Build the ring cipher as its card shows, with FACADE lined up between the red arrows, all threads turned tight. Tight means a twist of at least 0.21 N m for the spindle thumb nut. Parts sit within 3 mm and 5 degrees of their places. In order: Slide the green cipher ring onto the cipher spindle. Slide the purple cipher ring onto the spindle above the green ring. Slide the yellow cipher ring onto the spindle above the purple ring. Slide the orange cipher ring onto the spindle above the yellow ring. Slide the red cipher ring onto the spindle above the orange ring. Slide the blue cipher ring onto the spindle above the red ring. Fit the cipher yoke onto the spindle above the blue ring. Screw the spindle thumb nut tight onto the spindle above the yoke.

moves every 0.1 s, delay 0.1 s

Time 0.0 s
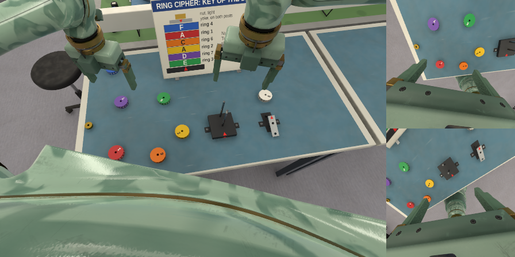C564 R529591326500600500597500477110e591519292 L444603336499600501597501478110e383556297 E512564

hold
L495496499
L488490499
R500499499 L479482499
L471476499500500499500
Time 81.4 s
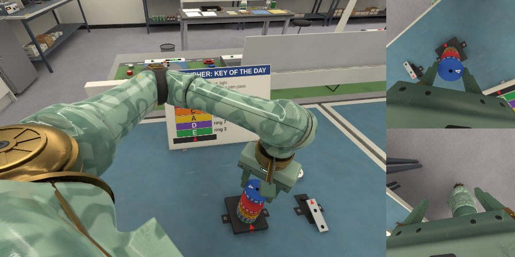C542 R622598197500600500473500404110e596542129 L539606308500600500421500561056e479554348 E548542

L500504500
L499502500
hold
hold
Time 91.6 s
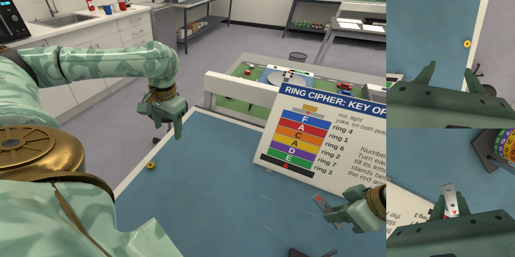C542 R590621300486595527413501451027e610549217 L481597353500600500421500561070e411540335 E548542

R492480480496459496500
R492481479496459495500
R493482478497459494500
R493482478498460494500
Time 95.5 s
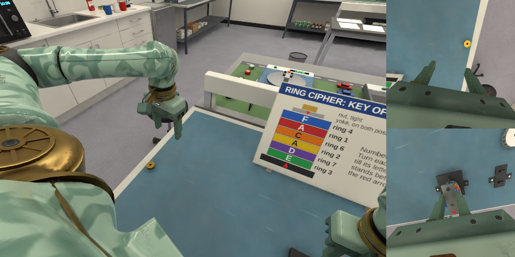C542 R570609272500600500587500451027e608526218 L481597353500600500421500561070e411540336 E548542

R500505499
R500505500
R499503500
hold
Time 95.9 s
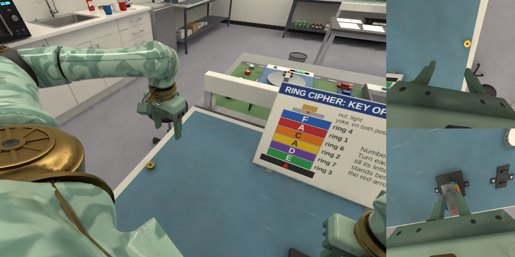C542 R570612272500600500587500451027e609528218 L481597353500600500421500561070e411540336 E548542

hold
hold
E492503
E468512
E440522
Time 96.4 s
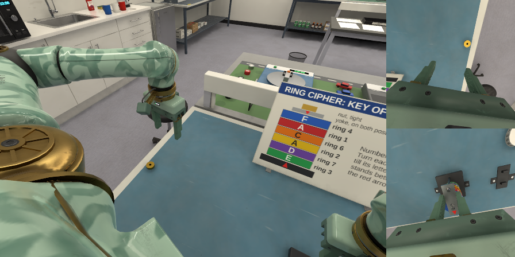C542 R570612273500600500588500452027e609528219 L480597353500600500420500560070e410540335 E547543

E421529
E423528
E446520
hold
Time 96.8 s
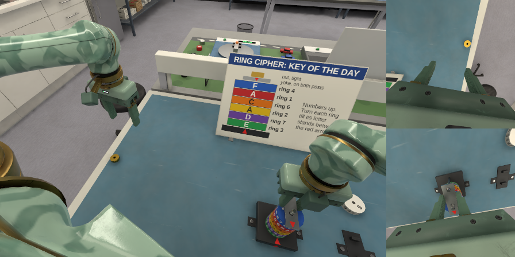C548 R554610292500600500598500479027e607526252 L446595344500600500406500535070e384538306 E531549

hold
hold
hold
hold
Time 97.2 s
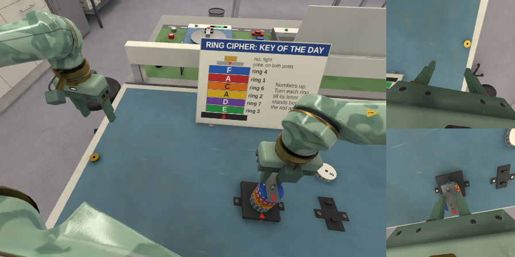C550 R548609298500600500599500488027e604525263 L435594338500600500403500526070e377537295 E525551

hold
R500500499500500500514 L500500500500500500483
hold
L500499499
R500499500 L500499499
R500498500
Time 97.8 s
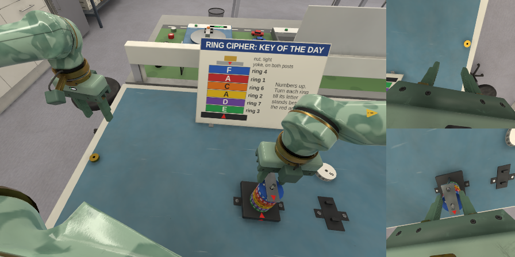C550 R548609298500600500599500488041e604525263 L435594338500600500403500526053e377537295 E525551

R500489500 L498502499500495500500
R501479500 L496505498500488500500
R507470501500503500500 L494508497500482500500
R515466501500507500500 L493509497500477500500
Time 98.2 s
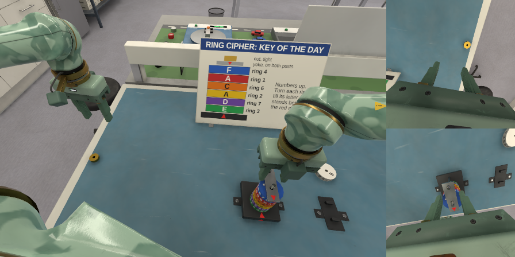C550 R548604298500600500599500488041e605522262 L434596338500600500401500517053e376537294 E525551

R529473499500512500500 L493511497500473500500
R543484497500517500500 L492512496500471500500
R550492492500520500500 L491512495500471500500
R550496487500521500500 L491512496500471501500
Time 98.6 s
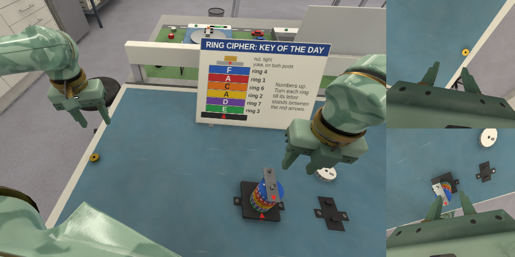C550 R558593298500600500597500475041e612516252 L431600337500600500402500483053e375536291 E525551

R548498482500520500500 L491513496500470501500
R547499479500520499500 L491513496500470500500
R546500476500520499500 L491512496500471500500
R544501474499520499500 L490512497500471500500
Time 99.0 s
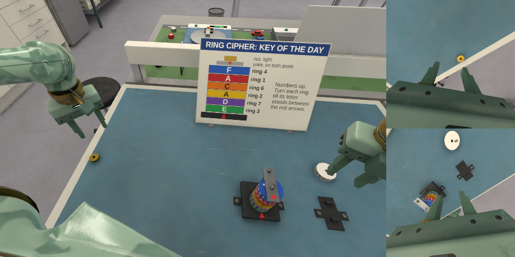C550 R580592291499600501584501446041e624517233 L427606335500600500420500440053e373535289 E525551

R542502472499521499500 L491512496500471500500
R542503469500521499500 L491513496500470501500
R540503467500520500500 L491512496500470501500
R538503465499520500500 L491512496500471500500e498501496
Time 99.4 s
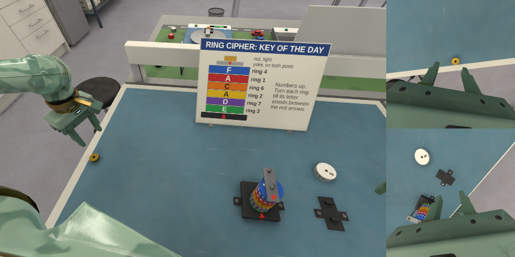C550 R601592278500600501560501420041e630521213 L422612334500600500459500409053e373534287 E525551

R536503462499520499500e502522451 L491512497500471500500e497502494
R533503461500520499500e498527450 L491512497500471500500
R528502461499519499500e494525454 L492511496500475500500
R523501463499517499500 L493509497500479500500
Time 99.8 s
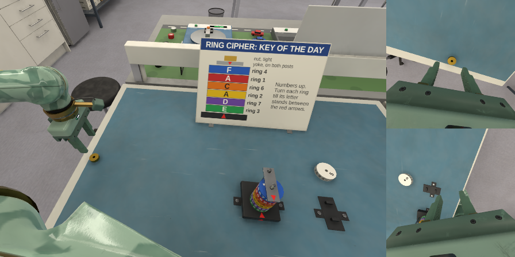C550 R617594261499600501533501405041e631531190 L418618332500600500504500400053e372534285 E525551

R515501472499513499500 L495506498500485500500
R509500482499508499500 L497504499500491501500
R504499491499504499500 L499502500500496500500
L500500500500499500500
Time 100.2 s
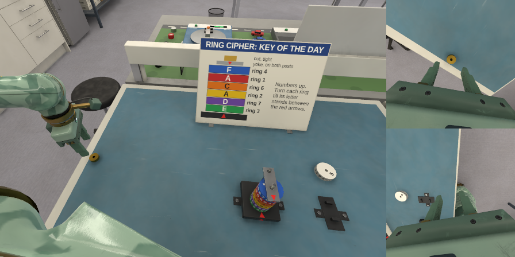C550 R624594249500600500513501401041e627539176 L416621331500600500528500404053e372534285 E525551

hold
hold
R501500500
hold
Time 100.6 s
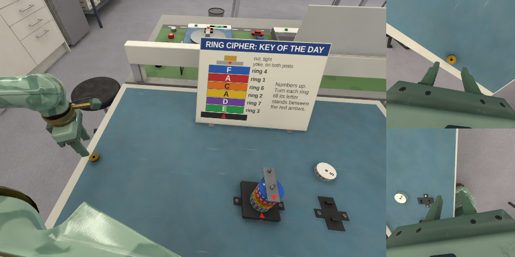C550 R624594248500600500512500401041e627539176 L416621331500600500529500404053e372534284 E525551

hold
hold
L499506499500490500500
L499513498500480500500
L499520498500475500500
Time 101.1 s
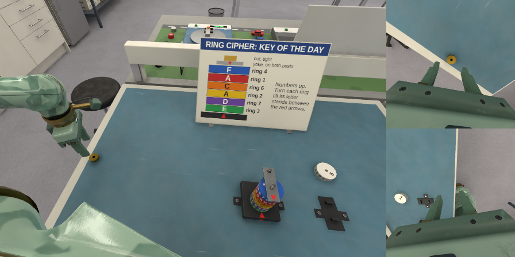C550 R625594248500600500512500401041e627539176 L416622331500600500535500406053e372534285 E525551

L500525499500475500500
L500524498500484500500
L500520499
L500516499
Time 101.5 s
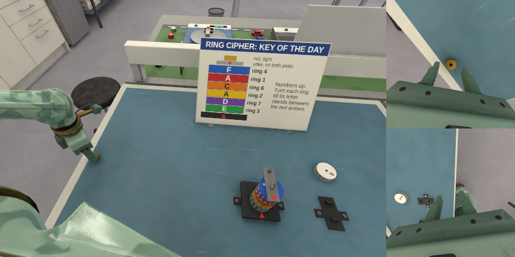C550 R625594248500600500512500401041e627539176 L416632331500600500563500422053e373537288 E525551

L500512500
L500506500
hold
L500500499
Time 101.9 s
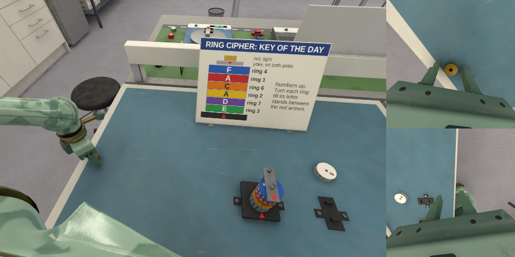C550 R625594248500600500512500401041e627539176 L416638331500600500563500423053e374539291 E525551

hold
L500500500500500500460
L500499500500500500460
L500499500500500500460
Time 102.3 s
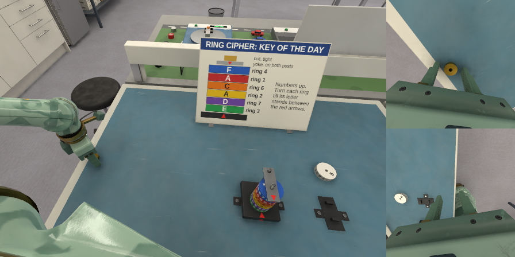C550 R625594248500600500512500401041e627539176 L416638330500600500563500423048e374539291 E525551

L500499500500500500490
L501498501500500500490
L506492503500500500490
L514485505
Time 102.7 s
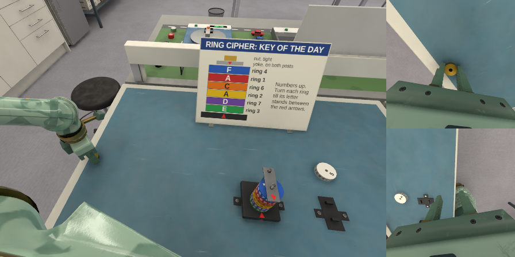C550 R625594248500600500512500401041e627539176 L416638331500600500563500423027e374539291 E525551

L529485510500499500500
L543488514
L550489515500499500500
L553488512500498500500
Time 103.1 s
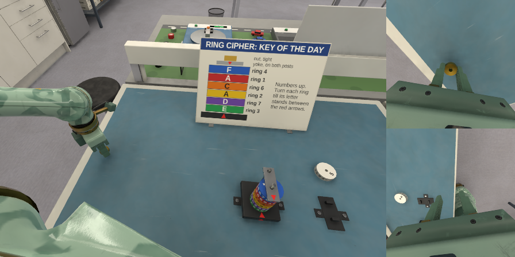C550 R625594248500600500512500401041e627539176 L428632335500600500564500423027e378542297 E525551

L554487508500497500500e525513531
L553487505
L553486503500498499500
L553486501500498499500
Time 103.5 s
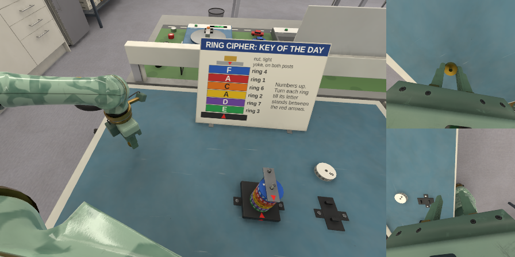C550 R625594248500600500512500401041e627539176 L452627339499600500566500425027e390550311 E525551

L554485498500498500500
L553485495500498500500
L552485493500498499500
L552484491500498499500
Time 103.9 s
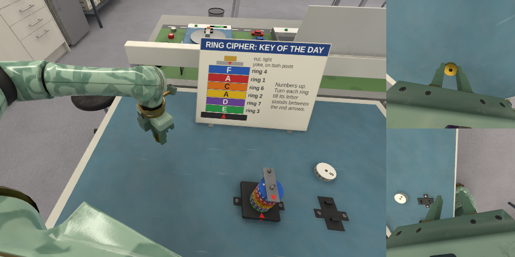C550 R625594248500600500512500401041e627539176 L476620338500600500569500428027e407553323 E525551

L552484490500498500500
L551484488500498500500
L551483485500497500500
L550483482
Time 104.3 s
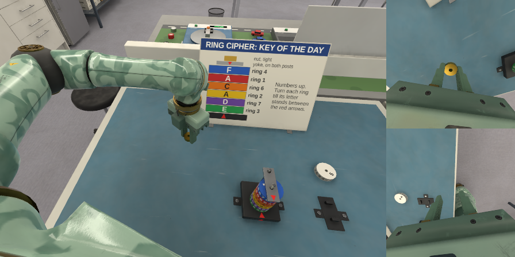C550 R625594248500600500512500401041e627539176 L497614335500600500571500430027e428552331 E525551

L548483480500498499500
L546483478500498499500
L546483474500498499500
L545482471500498500500
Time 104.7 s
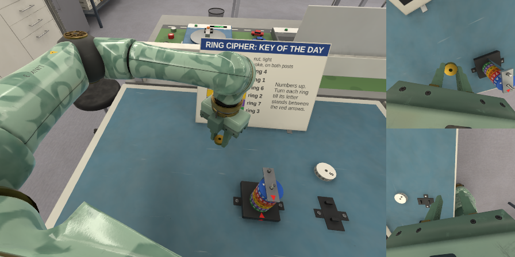C550 R625594248500600500512500401041e627539176 L518607326500600500574500432027e450547334 E525551

L541482468500498500500
L538483465500498499500e542489489
L532484461500498499500
L526486460500498499500
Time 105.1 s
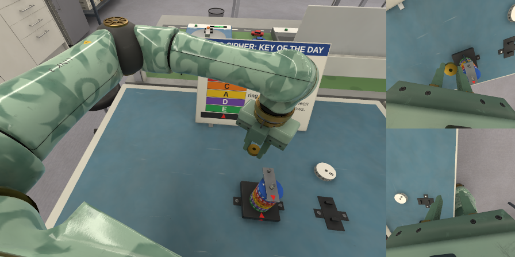C550 R625594248500600500512500401041e627539176 L540598311500600500576501435027e470541330 E525551

L518490466499498500500
L510495474499499500500
L504501486
L501505496
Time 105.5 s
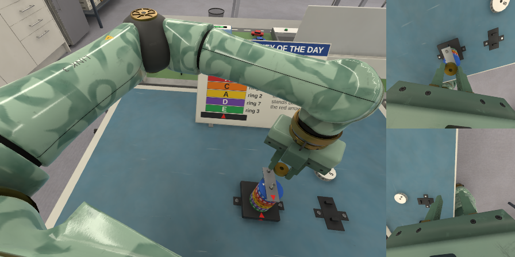C550 R625594248500600500512500401041e627539176 L549594296500600500578500437027e482536325 E525551

hold
hold
hold
hold
hold
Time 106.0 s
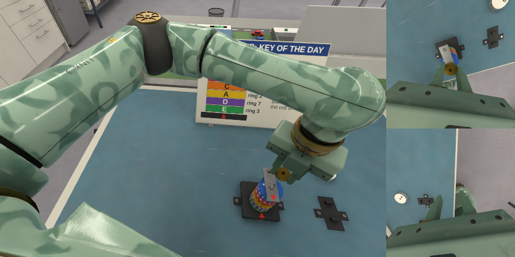C550 R625594248500600500512500401041e627539176 L549596295500600500578500437027e483537324 E525551

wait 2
L497508497
L495515494
L495514495
L496510497
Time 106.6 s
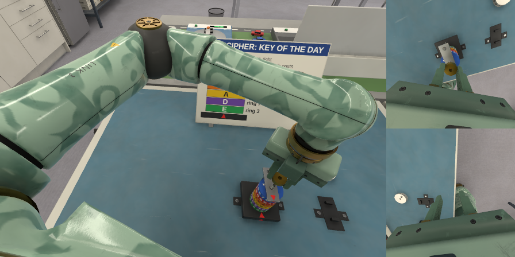C550 R625594248500600500512500401041e627539176 L548600293500600500578500437027e483539324 E525551

L498506498
L500504499
L500504499
L500505499e499507500
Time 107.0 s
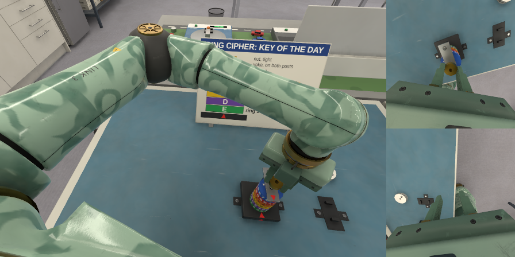C550 R625594248500600500512500401041e627539176 L547603293500600500578500437027e482541324 E525551

L499504500e499507500
L499504500
hold
hold
